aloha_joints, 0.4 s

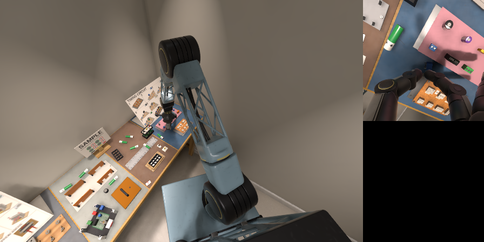R joints -12 46 -2 108 4 26 27, 683 110 61, 0 0 -100, 94 -35 0, 3, tips 0 -15 176, 30 125 157, 0 11 178, -30 125 157. Torso joints 599. Base. Camera 14 184 924, 62 -17 -77, -26 -97 0
[-0.208, 0.806, -0.042, 1.878, 0.066, 0.460, 0.477, 0.02, 0.000, -0.015, 0.176, 0.030, 0.125, 0.157, 0.000, 0.011, 0.178, -0.030, 0.125, 0.157, 0.599, 0.000, 0.000, 0.000]

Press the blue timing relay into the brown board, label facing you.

[-0.249, 0.816, -0.081, 1.888, 0.062, 0.397, 0.518, 0.18, 0.000, -0.027, 0.176, 0.030, 0.125, 0.157, 0.000, 0.024, 0.178, -0.030, 0.125, 0.156, 0.599, 0.000, 0.000, 0.000]
